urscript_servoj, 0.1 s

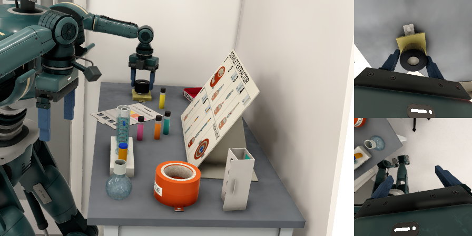R joints 122 83 -87 138 -60 110 -120, 249 -302 1107, -1 -1 -100, 0 -100 1, 110. L joints 98 118 -106 104 85 -82 71, 211 595 901, 1 -1 -100, 99 -11 1, 67. Torso joints 399. Base. Camera 639 -1169 1539, -14 91 -39, 98 19 10
servoj([2.1356, 1.4528, -1.5212, 2.4117, -1.0471, 1.9210, -2.0882]) # right
rq_move(0) # right
servoj([1.7136, 2.0584, -1.8502, 1.8216, 1.4754, -1.4349, 1.2439]) # left
rq_move(101) # left
set_torso([0.399])
set_base([0.000, 0.000, 0.0000])

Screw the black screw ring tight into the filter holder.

servoj([2.1429, 1.4478, -1.5147, 2.4041, -1.0364, 1.9290, -2.0857]) # right
servoj([1.7176, 2.0603, -1.8375, 1.8254, 1.4758, -1.4528, 1.7165]) # left
set_torso([0.396])
set_base([0.000, 0.000, 0.0001])
